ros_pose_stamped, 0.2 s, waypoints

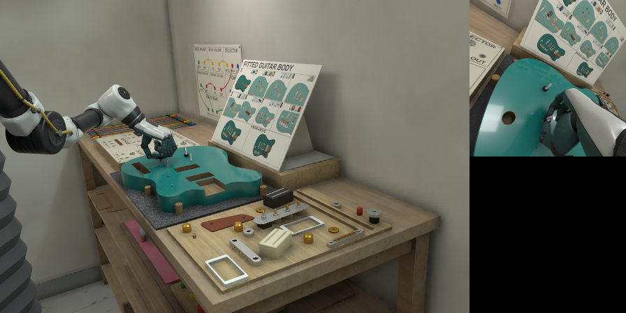R 559 -288 896, 0 0 -100, 33 -94 0, 4, tips 18 33 106, 18 59 108, 7 45 65, -10 43 57, -22 42 52. Base. Camera -585 -780 1272, 93 22 -30, 20 -98 -7
pose: {position: {x: 0.5586, y: -0.2876, z: 0.8964}, orientation: {x: -0.986, y: -0.169, z: -0.002, w: 0.001}}
gripper: {position: 0.0036}
thumb: {thumb_x: 0.0177, thumb_y: 0.0332, thumb_z: 0.1063}
index: {index_x: 0.0182, index_y: 0.0589, index_z: 0.1077}
middle: {middle_x: 0.0067, middle_y: 0.0448, middle_z: 0.0649}
ring: {ring_x: -0.0100, ring_y: 0.0425, ring_z: 0.0571}
little: {little_x: -0.0216, little_y: 0.0415, little_z: 0.0520}
base: {forward: 0.0000, left: 0.0000, turn_left: 0.000}

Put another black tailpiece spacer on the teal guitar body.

pose: {position: {x: 0.5575, y: -0.2874, z: 0.8909}, orientation: {x: -0.986, y: -0.169, z: -0.002, w: 0.001}}
gripper: {position: 0.0000}
thumb: {thumb_x: 0.0179, thumb_y: 0.0370, thumb_z: 0.1041}
index: {index_x: 0.0188, index_y: 0.0549, index_z: 0.1057}
middle: {middle_x: 0.0067, middle_y: 0.0443, middle_z: 0.0652}
ring: {ring_x: -0.0101, ring_y: 0.0428, ring_z: 0.0570}
little: {little_x: -0.0210, little_y: 0.0409, little_z: 0.0525}
base: {forward: 0.0001, left: 0.0002, turn_left: 0.000}
